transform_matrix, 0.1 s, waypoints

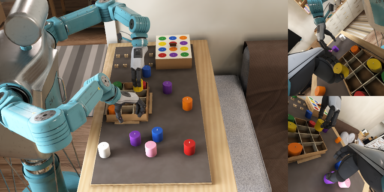R 460 -114 113, 0 0 -100, 86 50 0, 55, tips 15 12 124, 24 82 125, 6 82 125. L 483 77 136, 0 0 -100, 0 100 0, 35, tips 15 -23 124, 24 -73 125, 7 -73 125. Base. Camera 600 -1106 997, -6 78 -62, 100 3 -6
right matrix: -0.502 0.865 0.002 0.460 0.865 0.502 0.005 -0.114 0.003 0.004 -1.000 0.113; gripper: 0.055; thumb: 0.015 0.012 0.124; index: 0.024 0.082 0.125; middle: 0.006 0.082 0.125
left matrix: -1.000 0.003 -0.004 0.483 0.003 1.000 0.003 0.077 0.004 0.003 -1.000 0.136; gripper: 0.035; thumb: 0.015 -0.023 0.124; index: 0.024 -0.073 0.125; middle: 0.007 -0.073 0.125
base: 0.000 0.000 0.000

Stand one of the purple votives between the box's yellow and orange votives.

right matrix: -0.500 0.866 0.005 0.474 0.866 0.500 0.004 -0.151 0.001 0.007 -1.000 0.090; gripper: 0.056; index: 0.024 0.083 0.125
left matrix: -1.000 0.002 0.001 0.489 0.002 1.000 -0.003 0.052 -0.001 -0.003 -1.000 0.105; gripper: 0.021; thumb: 0.016 -0.033 0.122; index: 0.023 -0.068 0.125; middle: 0.006 -0.067 0.124
